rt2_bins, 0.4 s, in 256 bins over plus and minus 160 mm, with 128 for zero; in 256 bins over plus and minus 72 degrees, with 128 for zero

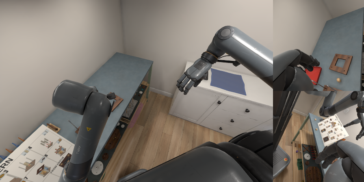R 368 -401 405, -1 0 -100, -17 99 0, 64, tips 17 6 124, 27 87 125, 6 87 125, -16 87 121. L 434 43 395, 0 0 -100, -100 0 0, 96, tips 17 13 122, 29 -106 123, 6 -107 125, -18 -107 121. Base. Camera 121 -27 803, 61 -23 -76, -35 -94 0

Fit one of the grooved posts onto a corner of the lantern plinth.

0 128 128 128 128 128 128 85 128 128 128 128 128 128 128 128 128 128 128 128 145 185 116 128 128 137 61 128 115 129 127 142 129 128 142 128 129 142 128 128 128 128
